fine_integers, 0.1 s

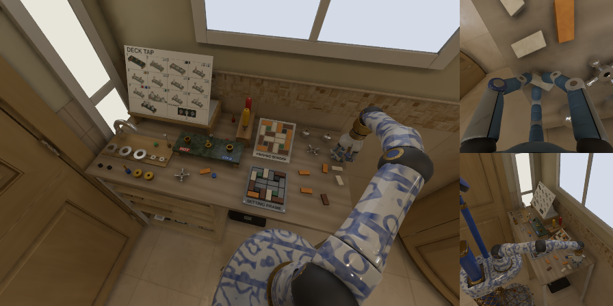R 652 -195 23, -1 1 -100, 74 67 0, 20, tips 0 -17 147, 16 10 147, -15 9 147. Base. Camera 12 170 751, 58 15 -80, 25 -97 0
65201,-19459,2266,-12757,-28591,-104,1994,0,-1712,14687,1629,951,14691,-1549,900,14693,0,0,0

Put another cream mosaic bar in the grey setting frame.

65213,-19456,2249,-12759,-28592,-105,841,0,-1152,14456,963,538,14364,-877,511,14383,-3,-14,-1
